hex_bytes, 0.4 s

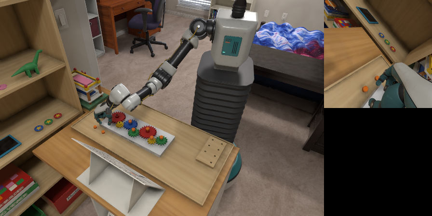R -290 803 821, 1 100 0, -98 1 20, 19, tips 15 23 124, 15 71 126, 6 43 72, -10 40 65, -21 39 58. Base. Camera 886, 1 65 76, 100 -1 0

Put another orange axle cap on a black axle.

83989B95D7F77F586DCD28008008008008008008017FD814800800800800800800800800800
